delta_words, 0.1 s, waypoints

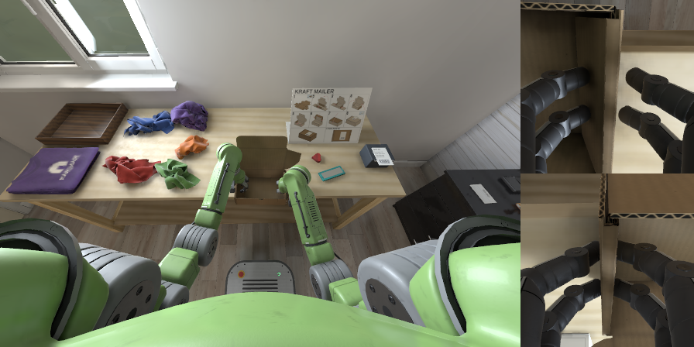R 123 744 382, 0 94 34, -100 0 -2, 2, tips 19 -9 145, 18 10 146, -18 8 145, -18 -10 145. L -111 747 387, 1 100 0, -100 1 1, 28, tips 19 22 145, 18 -22 145, -18 -22 145, -18 18 145. Base. Head 0 58. Camera 1599, 0 85 53, 100 0 0

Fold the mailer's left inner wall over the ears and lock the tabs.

R right 1 down 5 near 1 tipnear 1 close 2t500529482i500458469m500460469r500542469 L left 1 down 1 tipright 1 close 3t500500500i500503499m500503499r500499499 B500500500
